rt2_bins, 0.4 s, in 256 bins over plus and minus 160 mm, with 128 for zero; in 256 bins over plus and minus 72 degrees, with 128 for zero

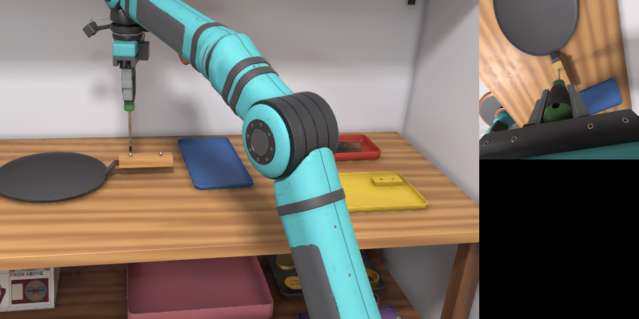R 706 545 207, -1 -1 -100, 100 7 -1, 32. Camera -545 247 636, 91 3 -42, 6 -100 6

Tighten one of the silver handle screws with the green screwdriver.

0 128 128 128 128 127 211 204
